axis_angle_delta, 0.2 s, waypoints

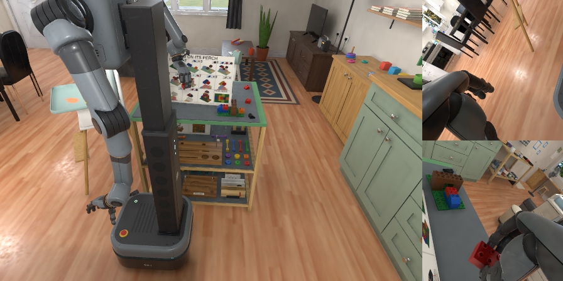R -172 -421 954, 1 1 -100, -56 83 0, 25, tips 17 24 124, 25 66 124, 6 66 124, -13 42 57. L 112 261 616, 19 14 -97, -85 52 -9, 96, tips 17 13 122, 29 -106 123, 6 -107 125, -18 -107 121. Base. Camera -375 911 1520, 3 -81 -59, -100 -5 2

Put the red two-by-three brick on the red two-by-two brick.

right position: -4.7 1.5 -0.1; rotation: -0.02 0.03 -1.00 12.6; gripper: 1.0; thumb: 0.3 3.0 -1.1; index: -0.1 -1.7 -0.6; middle: 0.0 -1.6 -0.6; ring: 0.0 -0.1 0.0
left position: 0.0 0.0 0.0; index: 0.0 0.0 0.0; middle: 0.0 0.0 0.0
